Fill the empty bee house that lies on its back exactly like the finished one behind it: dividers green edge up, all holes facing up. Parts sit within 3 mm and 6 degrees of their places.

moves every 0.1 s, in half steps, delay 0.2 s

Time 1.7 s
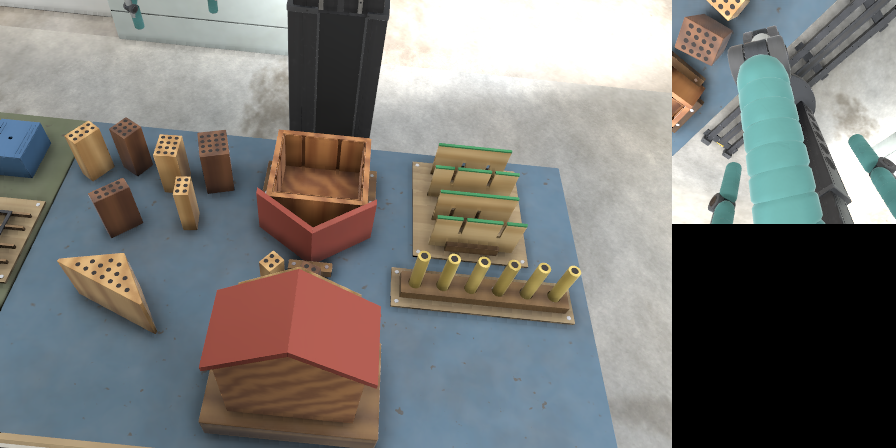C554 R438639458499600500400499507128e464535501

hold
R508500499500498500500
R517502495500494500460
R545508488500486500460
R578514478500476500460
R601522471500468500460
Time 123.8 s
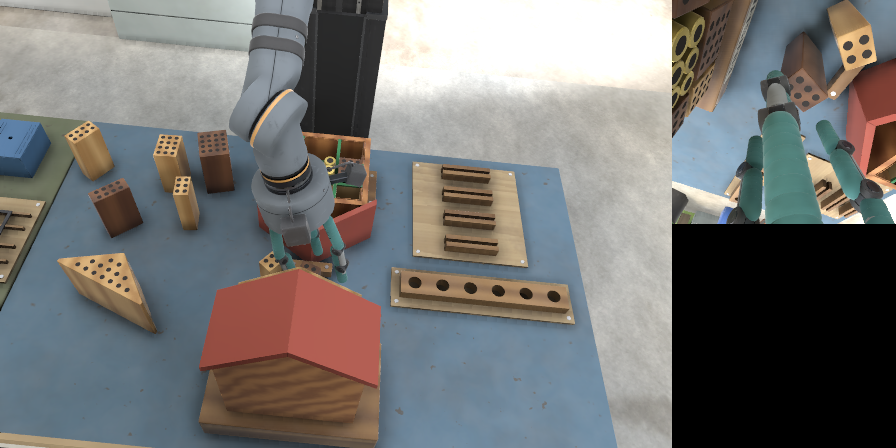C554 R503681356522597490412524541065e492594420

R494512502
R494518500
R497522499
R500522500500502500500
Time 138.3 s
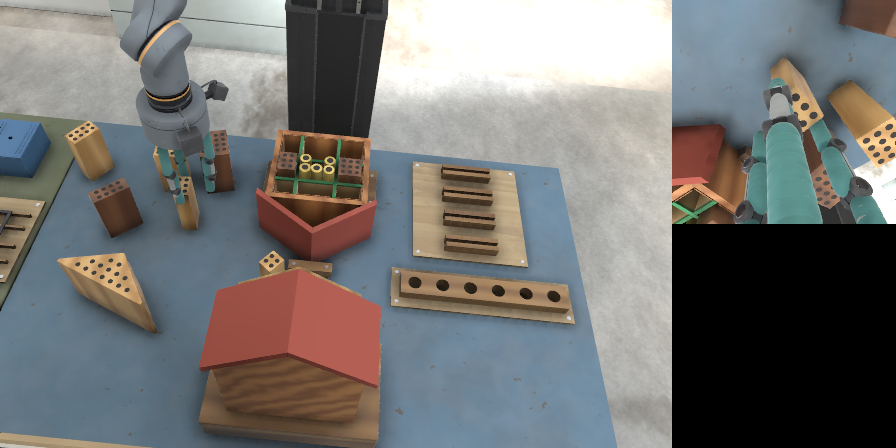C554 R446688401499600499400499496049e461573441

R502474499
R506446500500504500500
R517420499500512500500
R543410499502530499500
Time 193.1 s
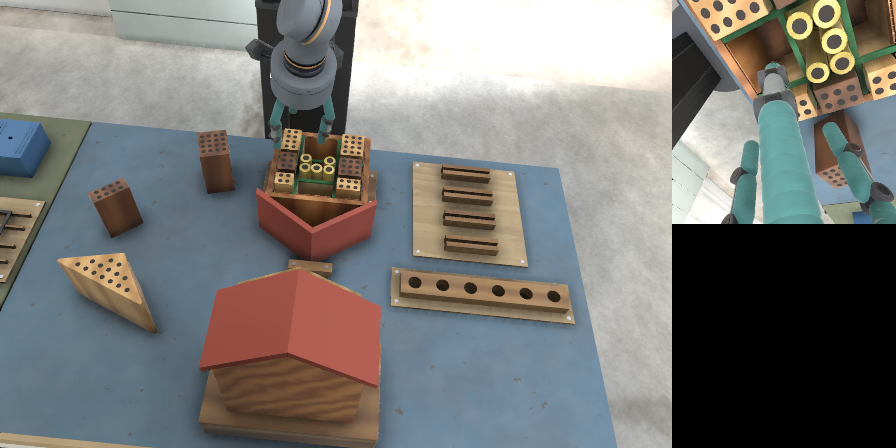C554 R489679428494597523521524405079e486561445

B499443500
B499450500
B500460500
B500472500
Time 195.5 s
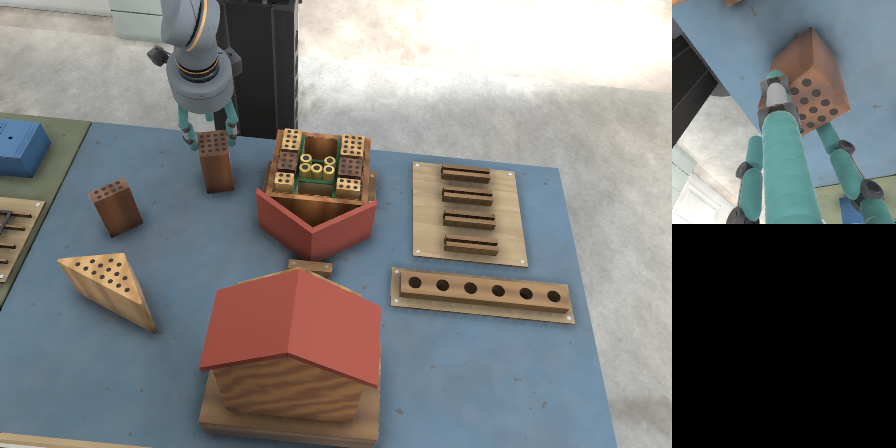C554 R452688432494597523521523405065e446566445

hold
hold
hold
hold
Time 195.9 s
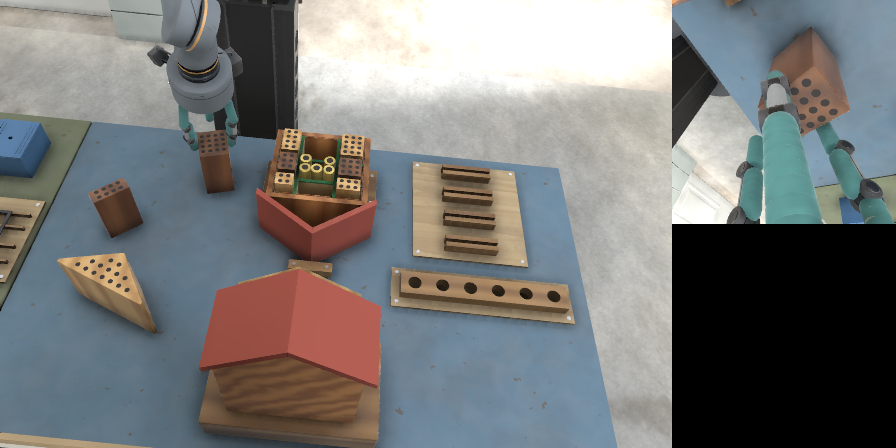C554 R452688432494597523521523405064e447566445

R500490500
R500474500
R500446500
R504420500502498499500
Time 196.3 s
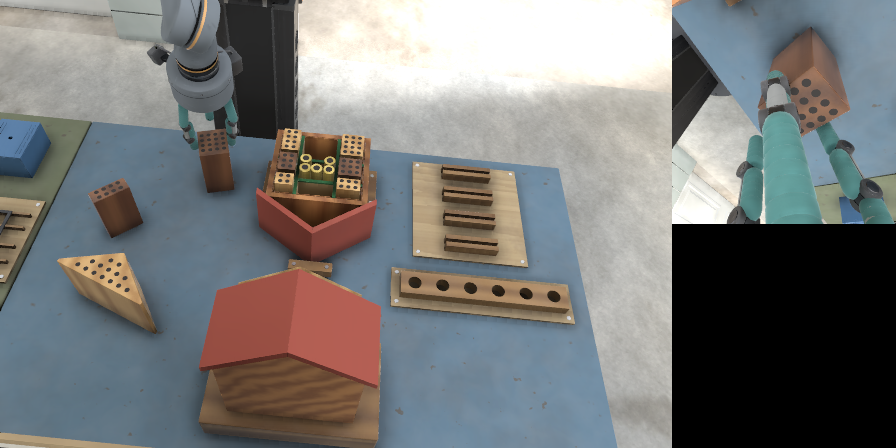C554 R452686432494597523521523405064e446566445

R519408499502484499500
R540408496501468502500
R565418494501450502500
R586432494501434502500
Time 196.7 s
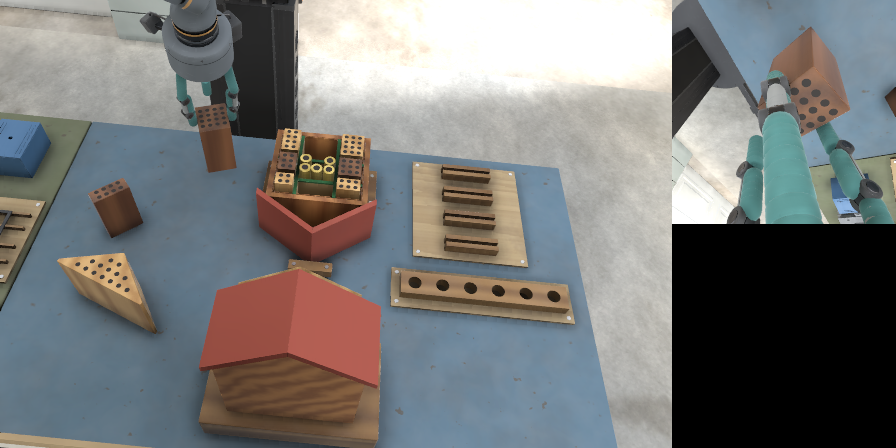C554 R455668432493597522529523407064e446555452

R595458495501428502500
R595484495501426502500
R595498493500424500500
R594500491499426498500
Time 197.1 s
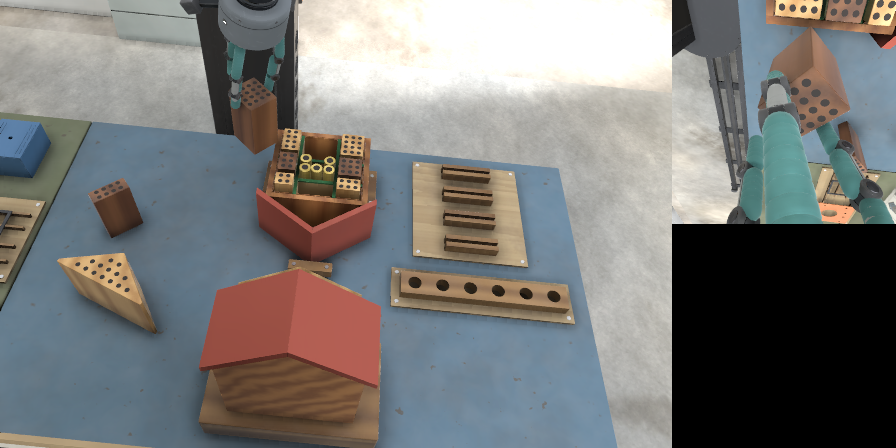C554 R473656431482597516569524432064e459549458

R588500493499432498500
R576500496500440500500
R553500497500458500500
R527500497499478498500
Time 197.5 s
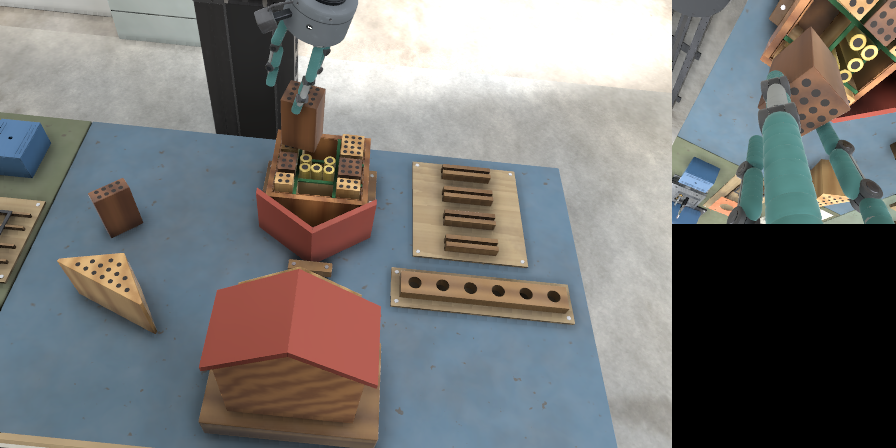C554 R493656430476597505594525478064e475552460

R508500499
R500498500
hold
hold
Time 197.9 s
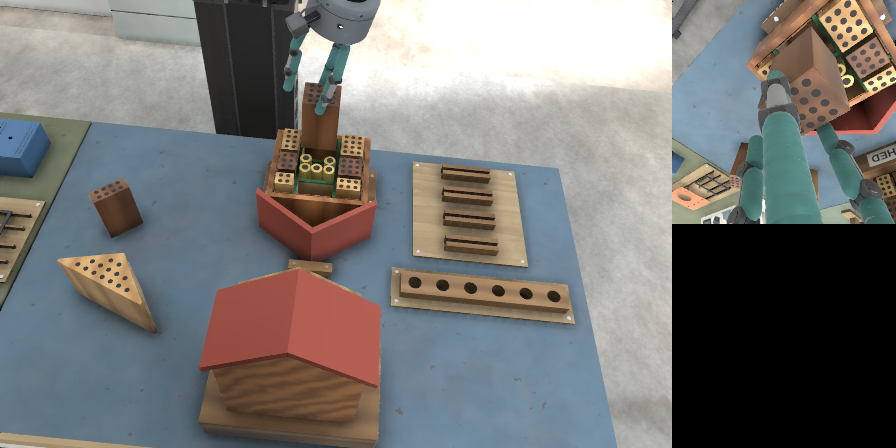C554 R499656429475597501597525493064e481552462

hold
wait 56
R500500500
R502504499
R502508499497500499500
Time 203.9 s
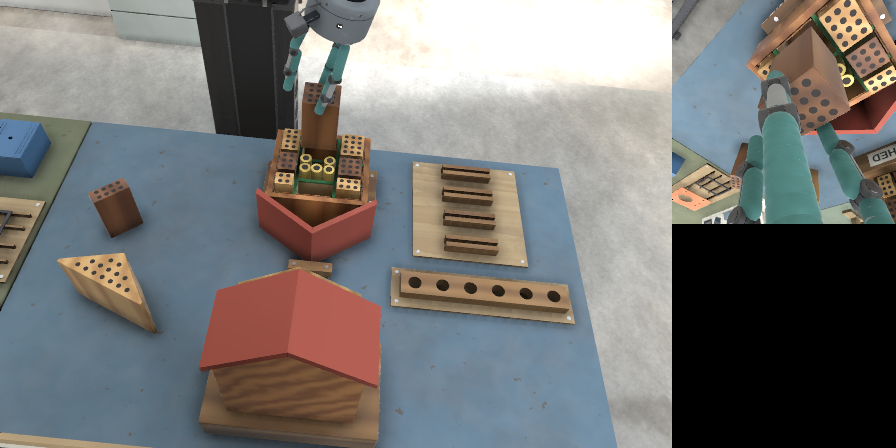C554 R499656429475597501597525493064e481552462

R502516499
R500526500
R500538500
R500546500
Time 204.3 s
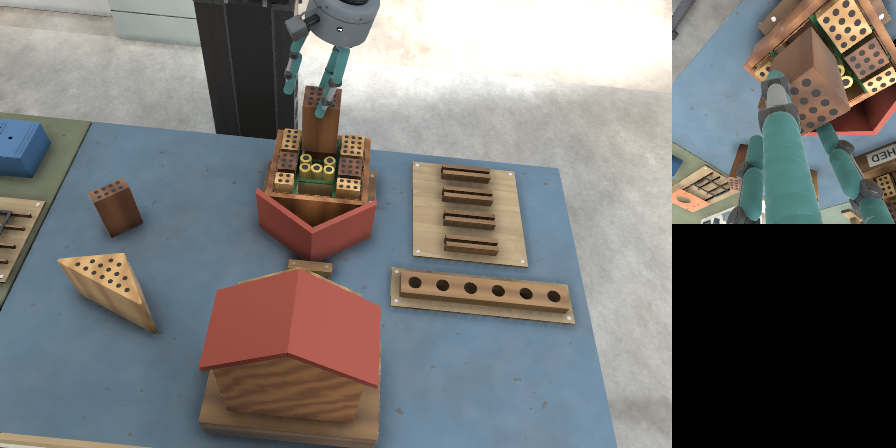C554 R499658429476597500597524492064e481553461

R500552500
R500558500e511540485
R500560500e513542484
R500558500
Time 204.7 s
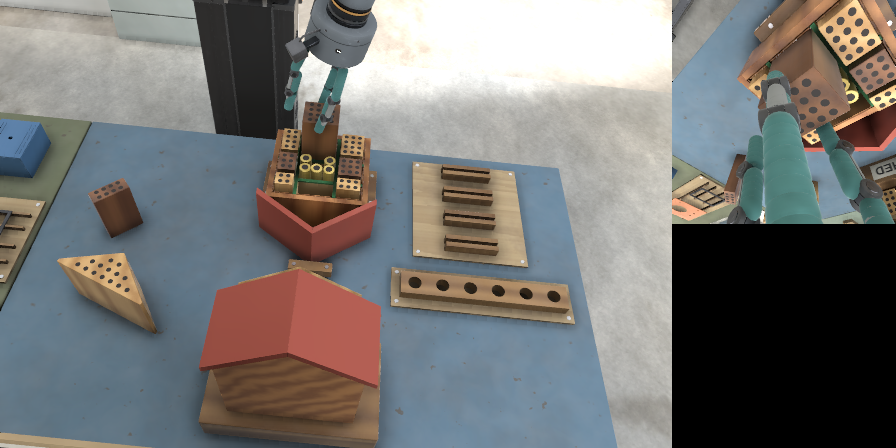C554 R499669429476597500597524493064e484558458

R500550500
R500538500
R500524500
R500512500500500500510
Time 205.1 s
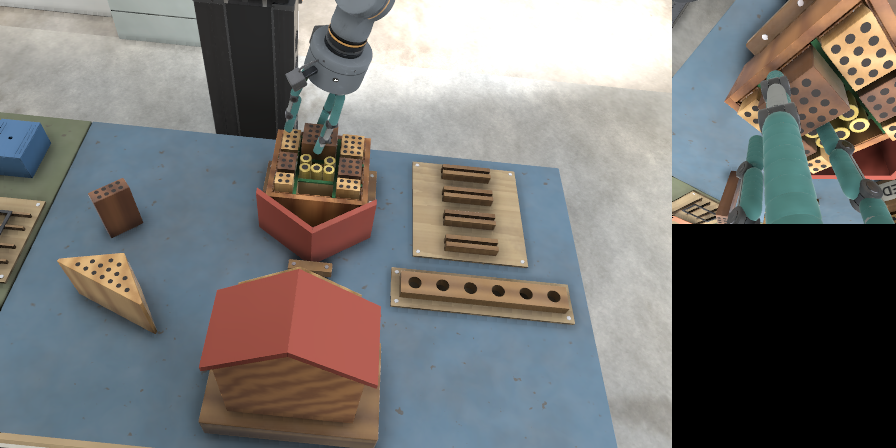C554 R499682429476597500597524492064e487567455

R500506500500500500509
hold
hold
hold
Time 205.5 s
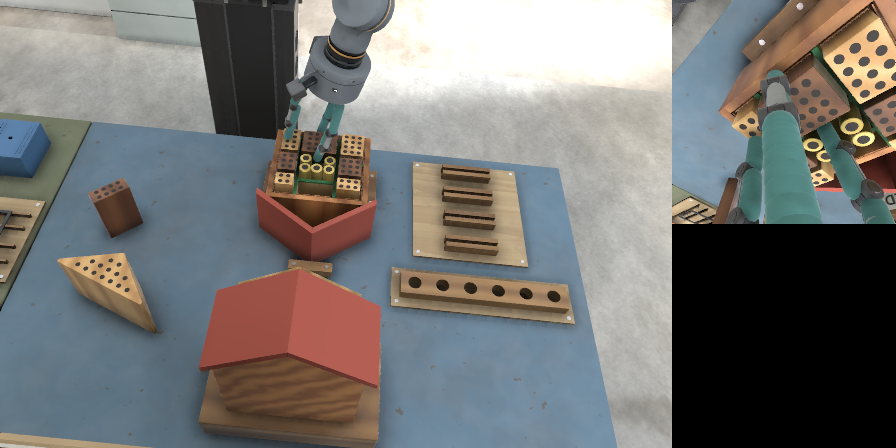C554 R499685429476597500597524493068e488569454

hold
hold
R500488500
R499474498
R490464491499504498500
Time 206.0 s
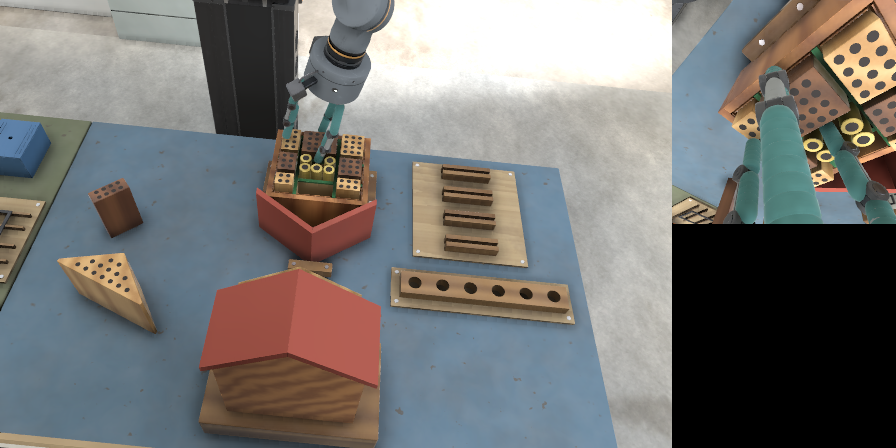C554 R499685429476597500597524493073e488569454

R476466480497508499503
R453480459494514496500
R433496439491522495500
R420502427491526493500
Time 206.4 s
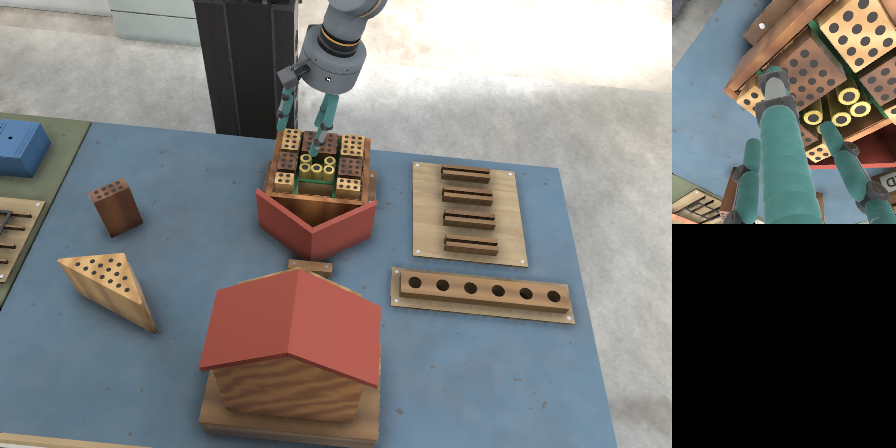C554 R496678426477597499597523488073e484565455

R416504425491526493500
R414504425491528493500
R418504424489528494500
R418504424488526492500
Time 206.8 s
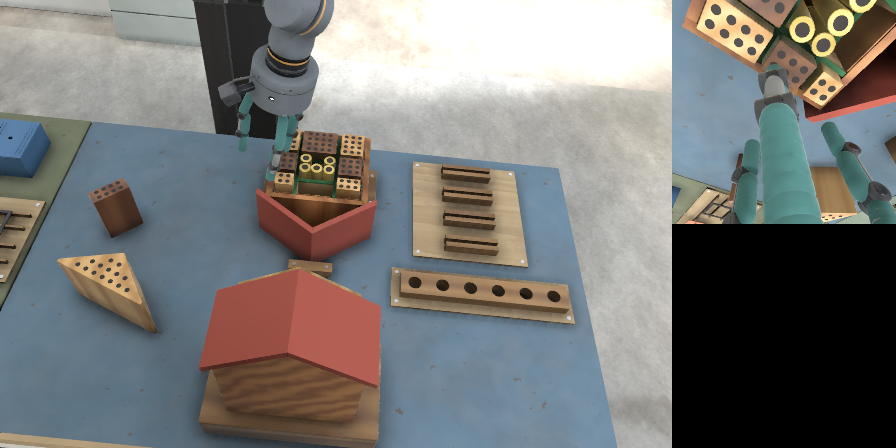C554 R478678409482598497593516468076e471565448

R416506425490526491500
R416506425491528493500
R415506423491528493500
R416506425490526491500
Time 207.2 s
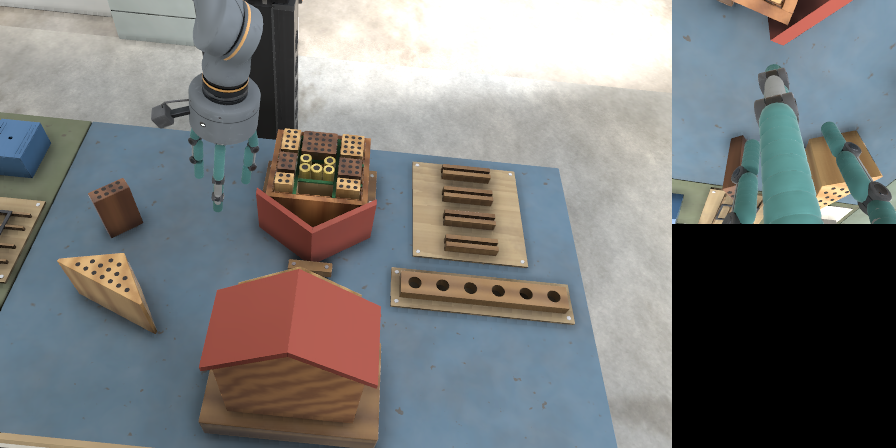C554 R459679392487599494585508448076e456568440

R416506425490528491500
R416504425490528491500
R418504424492526490500
R423504426492524490500
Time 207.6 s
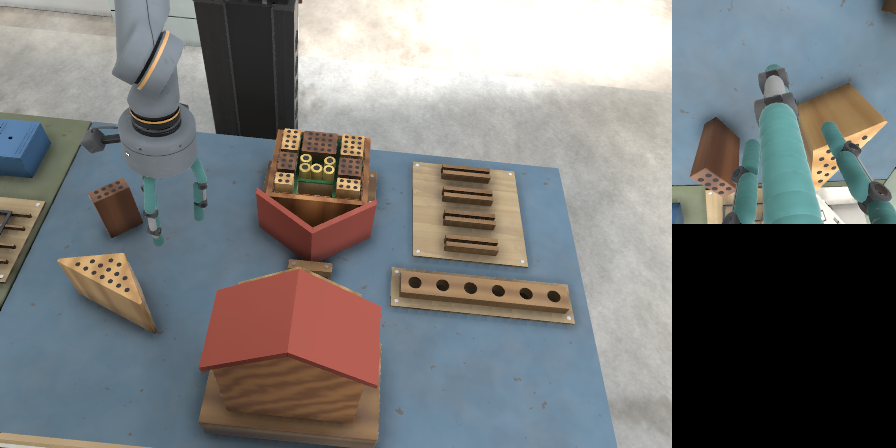C554 R441681375492599490572499431076e443575433

R430504432492524492500
R449502452494516496500
R473500472495508498500
R493498488
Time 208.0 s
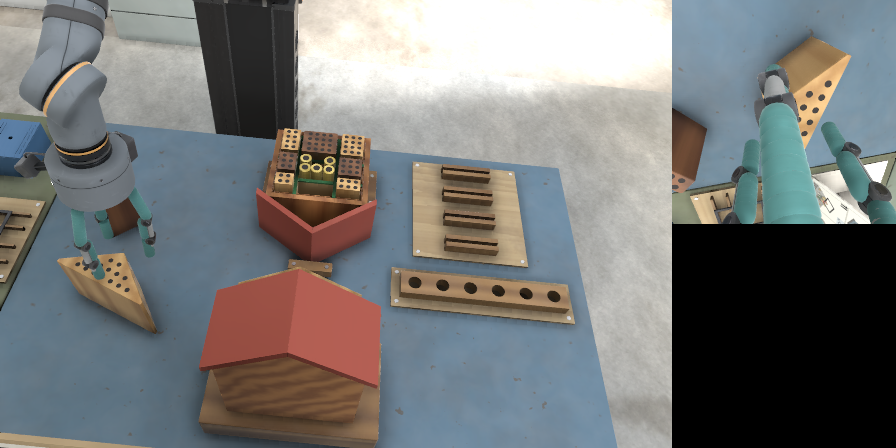C554 R424681360497599487557491419076e432589426

hold
R501500497
R499502498500500500500
hold
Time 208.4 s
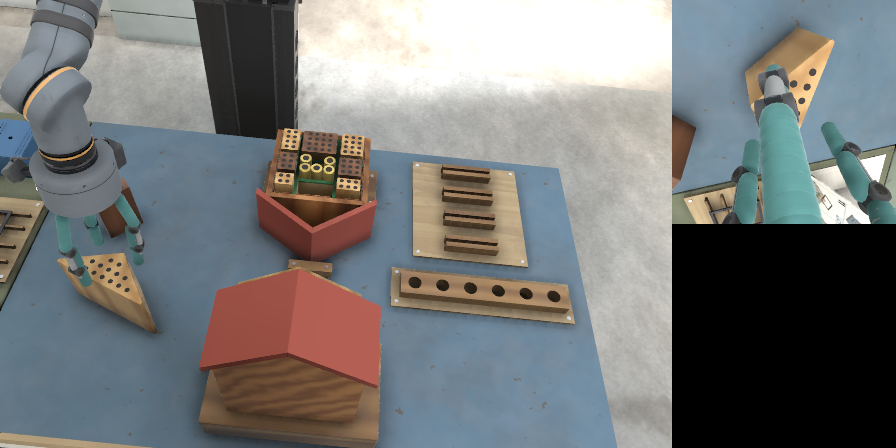C554 R422681358497599486556490418076e431594425

hold
R498506501
R497516503
R496526502500502500500
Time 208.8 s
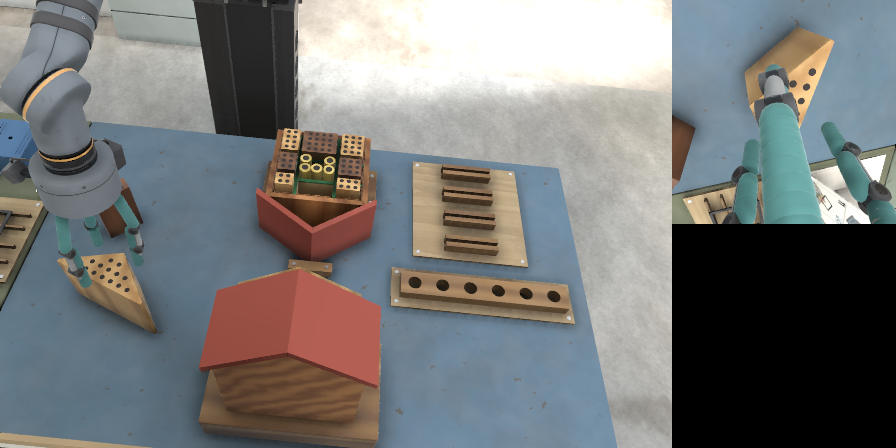C554 R422682358497599486556490418076e431594425

R498532501
R498528501
R500520500500500500472
R500512500
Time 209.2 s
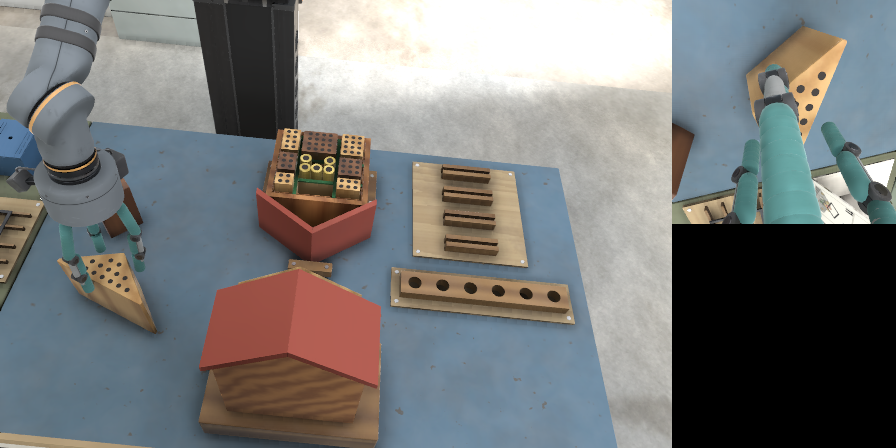C554 R421688358497599486555490417076e430597425

hold
hold
hold
hold
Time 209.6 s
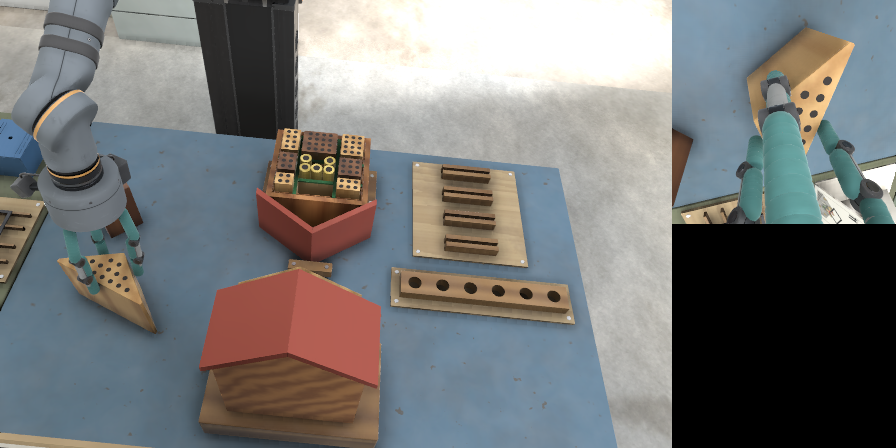C554 R422690358497599486555490417062e430600425

hold
hold
R500488500
R500470500
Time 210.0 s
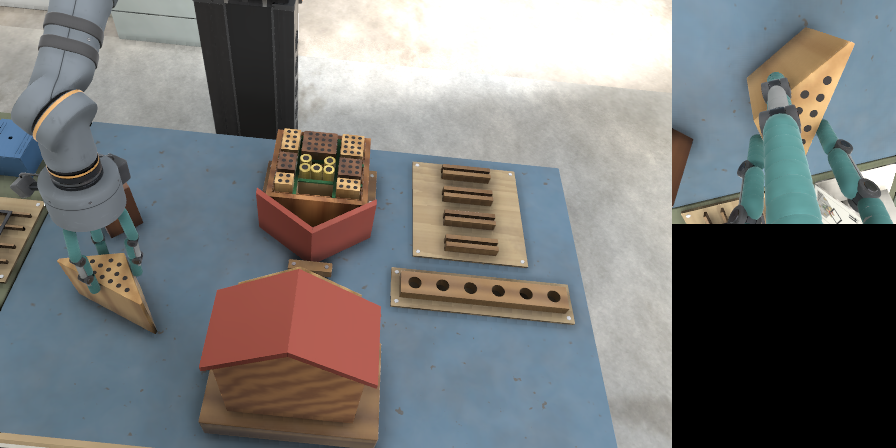C554 R421690358497599486555490417061e430600425

R504438500500506500500
R516410506500516500500
R538398514501536502500
R562400524501556502500e545422520
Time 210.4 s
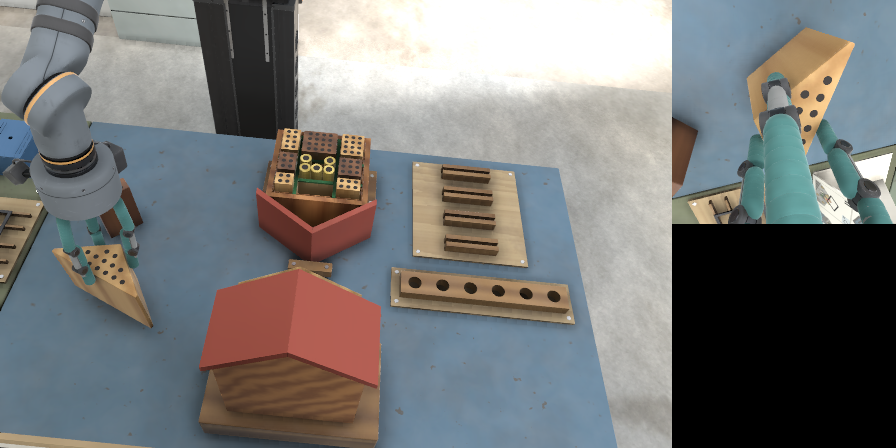C554 R422680358497599486552490415061e431594425

R577414528501570502500e556436520
R580432529502576499500e563450515
R582460531501578497500e563466506
R582488531500578500500e561484505
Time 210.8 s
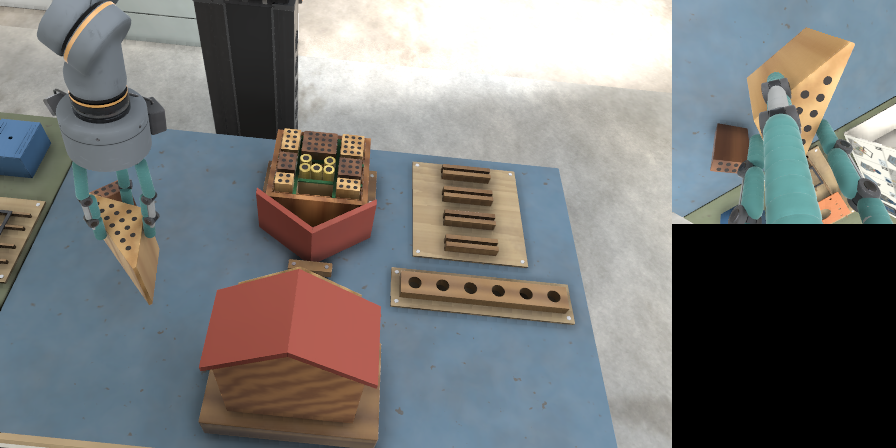C554 R435660364490599488510489401061e439578430

R582498531501578502500
R580498531500578500500
R580500531500578500500
R582498531500578500500
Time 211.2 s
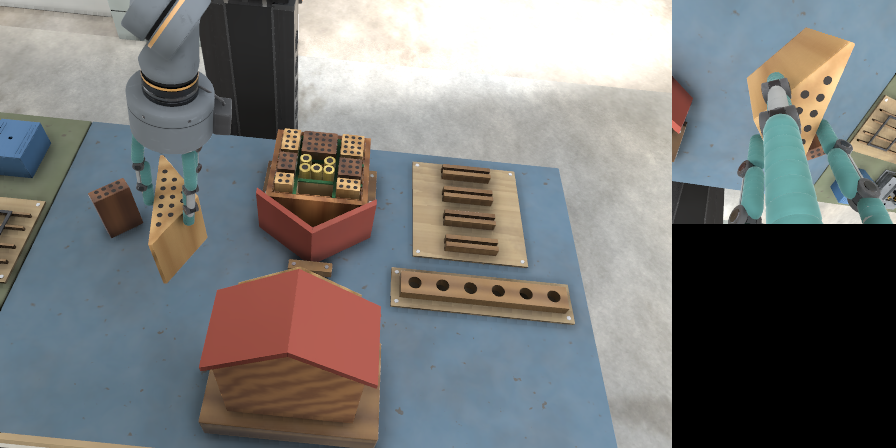C554 R453657371486599496452489413060e453573431

R580498529500578500500
R580500529500576500500
R580500531499578498500
R580498531499578498500
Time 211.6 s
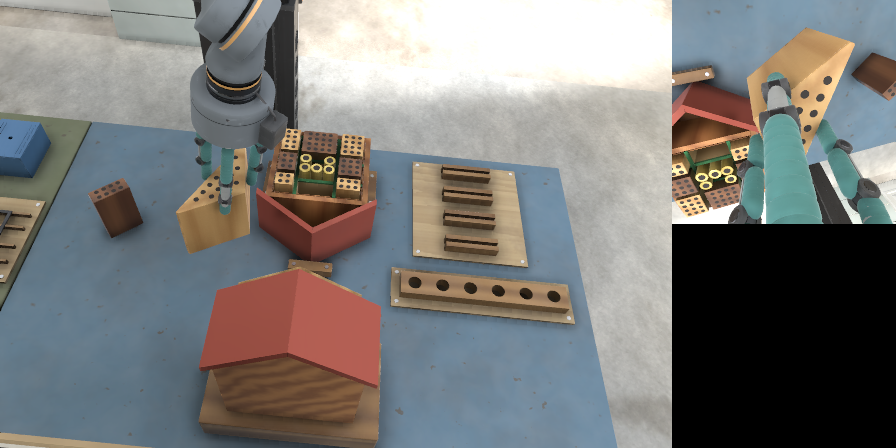C554 R471657378486599504411489456060e465575431

R580498531500578500500
R581498529500576500500
R579500528500572500500
R569500525500566500500
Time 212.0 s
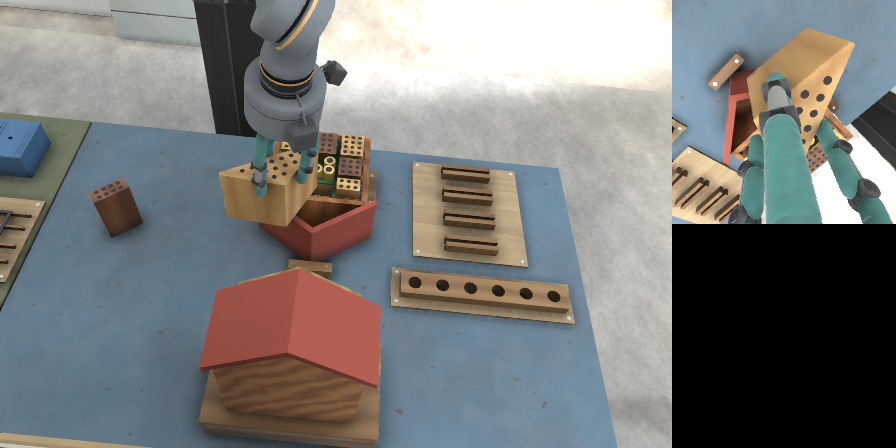C554 R489658385491599511402490514060e475576432

R547498519499546498500
R524496510499524498500
R508496503
R503498501500502500500
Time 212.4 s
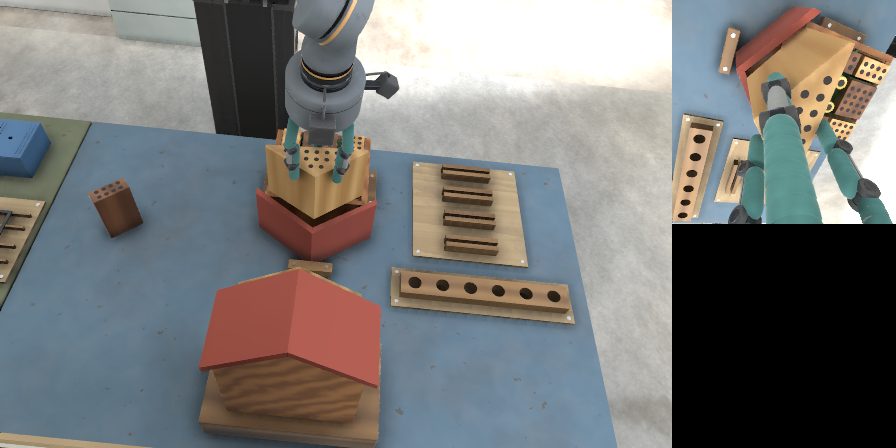C554 R502658390497599512416491553060e481576434

hold
hold
R496504502501502502500
R494512500
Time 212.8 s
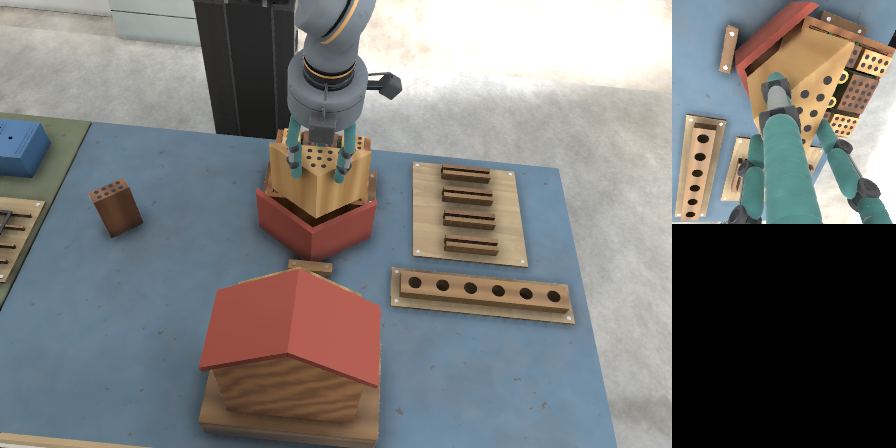C554 R503658390497599512417491555060e482575434

R496524500
R498532501
R500524500
R501510497
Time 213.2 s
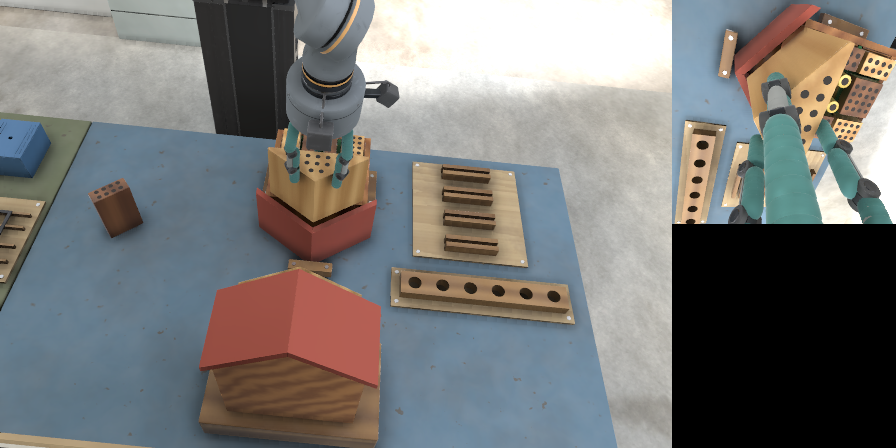C554 R502662390497599513418490556060e482577433

R500504496
R499504498
R500512500
R500522500e497514497
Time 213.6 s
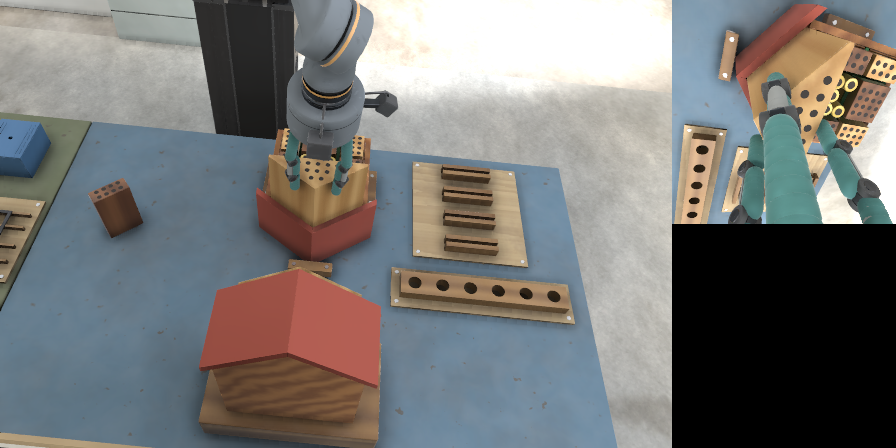C554 R502665389496599513418490556060e482579433

R500532500e496520495
R498540501e498520494
R498550501e500524494
R499554503e500528494
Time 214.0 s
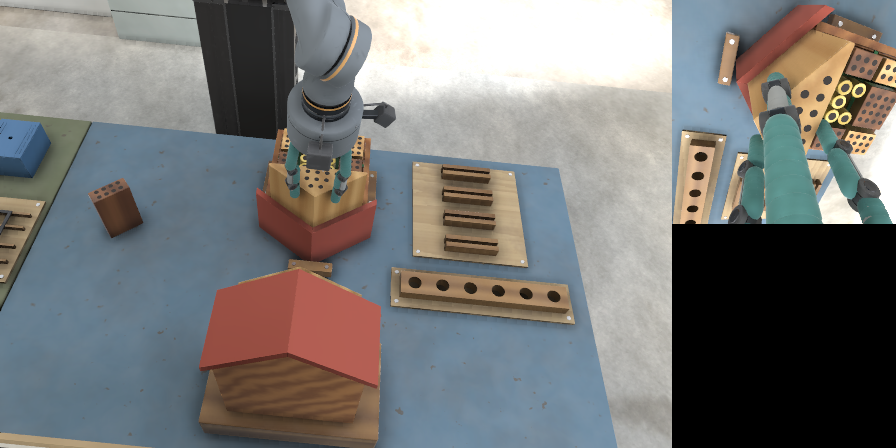C554 R502671389496599513418490556060e482582432

R501546502
R500536500
R500522500
R500514500500500500510
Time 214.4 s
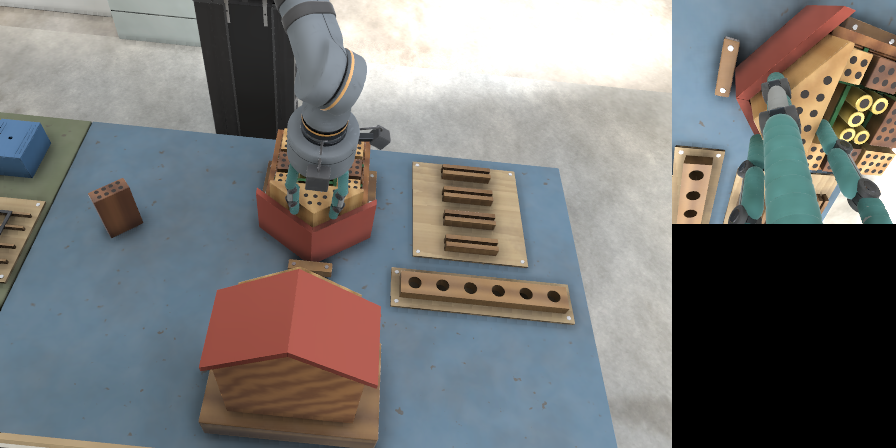C554 R502682389496599513418490556060e482588430

R501508502498500501508
hold
R498500501
hold
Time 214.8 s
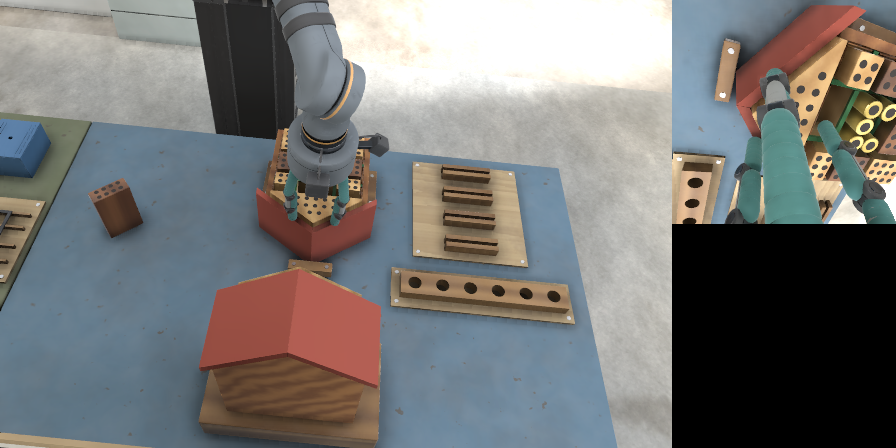C554 R502685389496599512418490556069e482590430

hold
R500500500
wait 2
R500486500
R496470500
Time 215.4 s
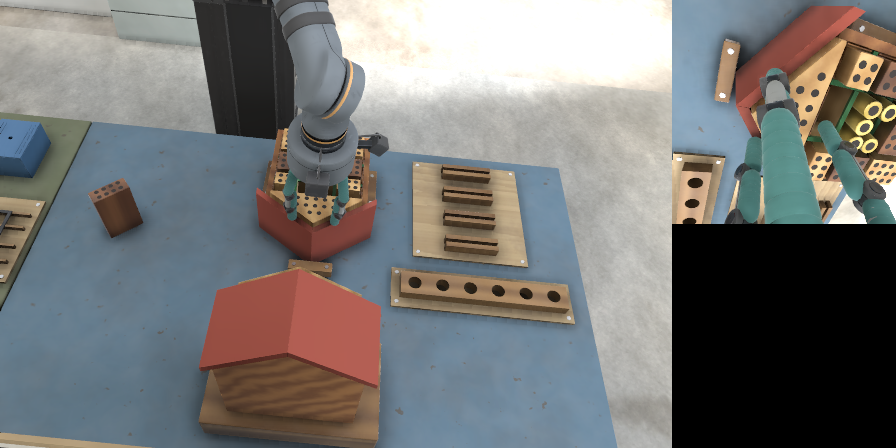C554 R502685389496599512418490556069e482590430

R477466501500502500500
R454474504500506500522
R422486505498510501500
R394498506496512500500
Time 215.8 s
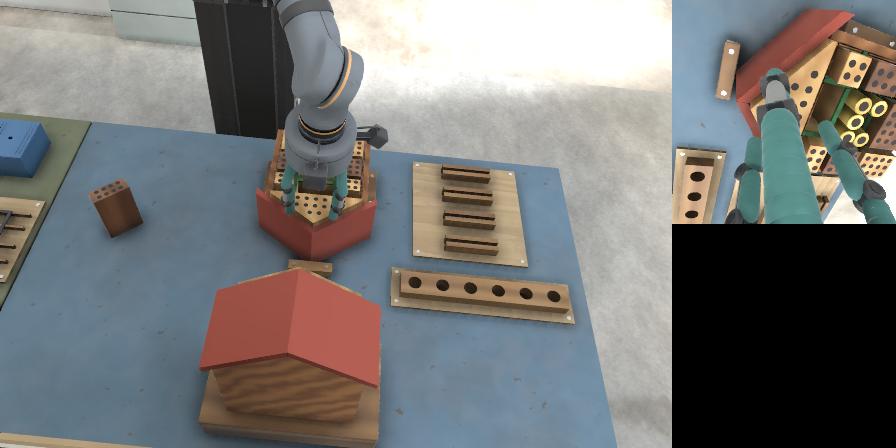C554 R500680389496599512418490557069e480586431

R381502506496514500500
R381504506496514500500
R383508506496512500500
R383508506496512500500
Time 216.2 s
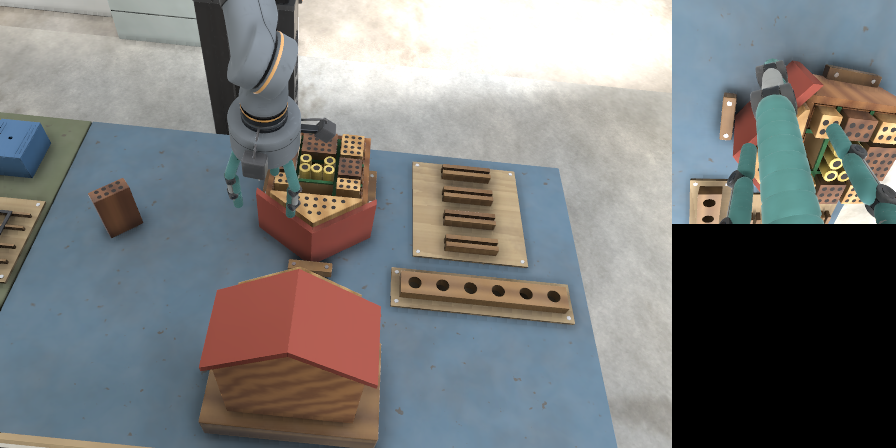C554 R478679390497600509423492564090e465576432

R381508506496514500500
R381510506494514500500
R383508506494512500500
R383506506496512500500e416502516
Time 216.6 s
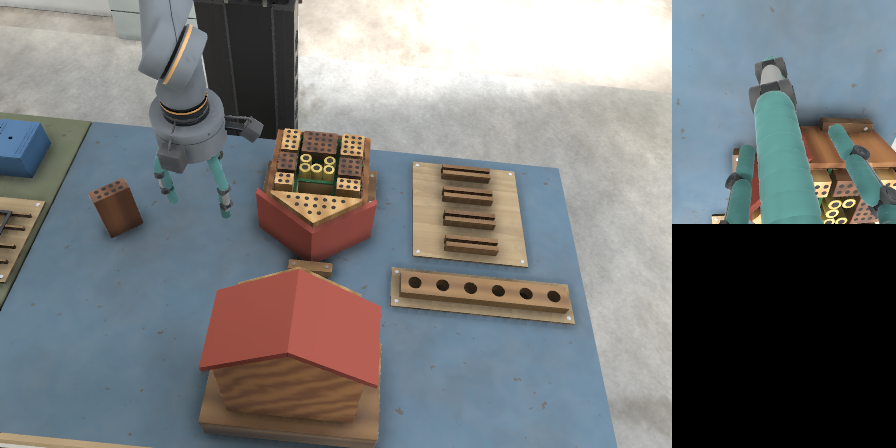C554 R452681391499600505430495571091e446572433

R386506507496514500500
R396504507496512500500
R427502502497508499500
R463500500498504501500
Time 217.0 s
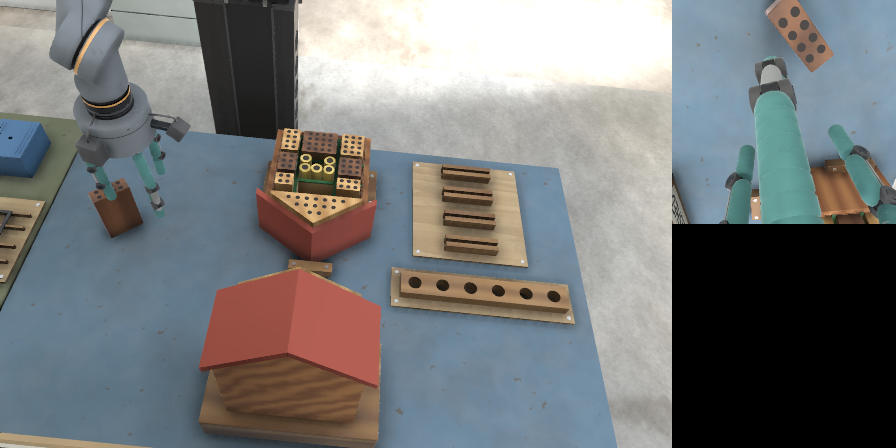C554 R426682392499600501437499578091e428571436

R485500500
hold
R500500500500500500500
hold
